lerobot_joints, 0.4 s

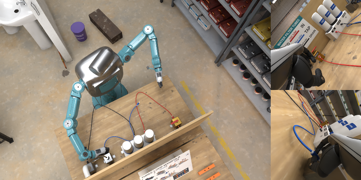R joints 82 53 -68 49 131 -72 -101, 630 -378 46, 31 20 -93, 16 95 26, 1, tips 19 35 106, 19 57 109, 6 45 62. L joints 38 110 -30 132 79 -19 17, 478 339 179, 36 -5 -93, -81 47 -34, 14, tips 18 -27 106, 17 -67 108, 6 -43 74. Torso joints 202. Base. Camera 960 -244 1897, -32 21 -93, 62 79 -3
{"right_j1.pos": 81.7, "right_j2.pos": 52.6, "right_j3.pos": -68.1, "right_j4.pos": 48.7, "right_j5.pos": 130.9, "right_j6.pos": -71.5, "right_j7.pos": -101.4, "right_grip.pos": 1, "right_thumb_x.pos": 19.2, "right_thumb_y.pos": 34.7, "right_thumb_z.pos": 105.8, "right_index_x.pos": 19.5, "right_index_y.pos": 56.7, "right_index_z.pos": 108.6, "right_middle_x.pos": 6.0, "right_middle_y.pos": 44.7, "right_middle_z.pos": 62.4, "left_j1.pos": 38.3, "left_j2.pos": 110.4, "left_j3.pos": -30.2, "left_j4.pos": 132.4, "left_j5.pos": 79.3, "left_j6.pos": -19.3, "left_j7.pos": 16.9, "left_grip.pos": 14, "left_thumb_x.pos": 17.7, "left_thumb_y.pos": -26.6, "left_thumb_z.pos": 105.9, "left_index_x.pos": 17.2, "left_index_y.pos": -67.2, "left_index_z.pos": 108.1, "left_middle_x.pos": 6.4, "left_middle_y.pos": -43.3, "left_middle_z.pos": 73.7, "t1.pos": 201.6, "forward.pos": 0.0, "left.pos": 0.0, "turn_left.pos": 0.0}

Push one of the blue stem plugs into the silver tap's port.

{"right_j1.pos": 80.1, "right_j2.pos": 53.0, "right_j3.pos": -66.0, "right_j4.pos": 49.3, "right_j5.pos": 131.6, "right_j6.pos": -70.7, "right_j7.pos": -107.4, "right_grip.pos": 0, "right_thumb_x.pos": 20.2, "right_thumb_y.pos": 49.9, "right_thumb_z.pos": 97.6, "right_index_x.pos": 22.5, "right_index_y.pos": 39.7, "right_index_z.pos": 96.6, "right_middle_x.pos": 6.0, "right_middle_y.pos": 44.7, "right_middle_z.pos": 62.3, "left_j1.pos": 38.2, "left_j2.pos": 110.3, "left_j3.pos": -30.2, "left_j4.pos": 132.3, "left_j5.pos": 79.2, "left_j6.pos": -19.4, "left_j7.pos": 16.9, "left_grip.pos": 14, "left_thumb_x.pos": 17.5, "left_thumb_y.pos": -26.5, "left_thumb_z.pos": 106.4, "left_index_x.pos": 17.2, "left_index_y.pos": -66.6, "left_index_z.pos": 107.8, "left_middle_x.pos": 6.3, "left_middle_y.pos": -43.3, "left_middle_z.pos": 73.1, "t1.pos": 201.7, "forward.pos": 0.0, "left.pos": 0.1, "turn_left.pos": 0.0}
